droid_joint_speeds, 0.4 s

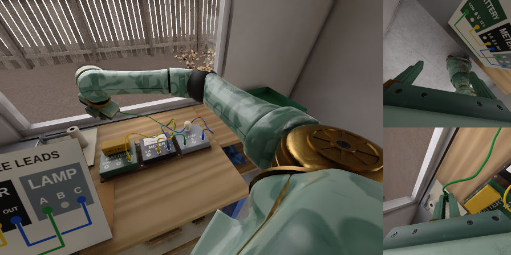R joints 96 34 -85 80 81 -86 -33, 697 -220 181, 58 -8 -81, -78 -34 -52, 10. L joints 146 47 -123 90 162 -118 75, 489 310 333, -7 0 -100, 0 -100 0, 110. Torso joints 278. Base. Head -52 41. Camera 143 -66 521, 47 -59 -65, -79 -62 0

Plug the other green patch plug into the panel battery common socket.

[-0.01, 0.11, -0.10, 0.47, -0.37, 0.00, -0.17, 1.00, 0.00, 0.00, 0.00, 0.00, 0.00, 0.00, 0.00, 0.00, 0.000, 0.000, 0.000, 0.000, 0.00, 0.00]
